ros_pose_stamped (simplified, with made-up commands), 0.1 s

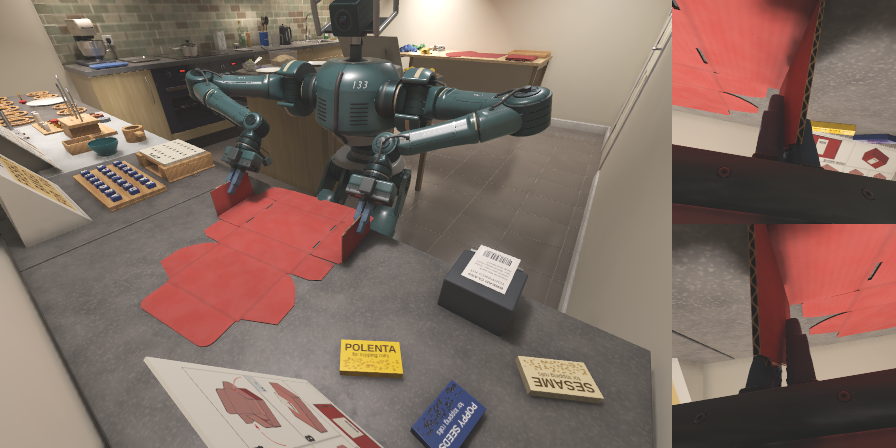R 453 -192 59, 72 -1 -69, 0 100 0, 6. L 448 219 58, 71 -1 -70, 1 100 0, 3. Base. Camera 979 461 480, -71 -40 -58, -49 87 -1
right_pose: {position: {x: 0.4533, y: -0.1925, z: 0.0593}, orientation: {x: 0.001, y: 0.920, z: -0.003, w: 0.392}}
right_gripper: {position: 0.0062}
left_pose: {position: {x: 0.4478, y: 0.2193, z: 0.0579}, orientation: {x: 0.005, y: 0.922, z: -0.002, w: 0.387}}
left_gripper: {position: 0.0033}
base: {forward: 0.0000, left: 0.0000, turn_left: 0.000}

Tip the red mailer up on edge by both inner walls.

right_pose: {position: {x: 0.4535, y: -0.1921, z: 0.0582}, orientation: {x: 0.001, y: 0.920, z: -0.003, w: 0.391}}
right_gripper: {position: 0.0002}
left_pose: {position: {x: 0.4480, y: 0.2184, z: 0.0580}, orientation: {x: 0.005, y: 0.922, z: -0.004, w: 0.387}}
left_gripper: {position: 0.0000}
base: {forward: -0.0001, left: 0.0001, turn_left: 0.000}
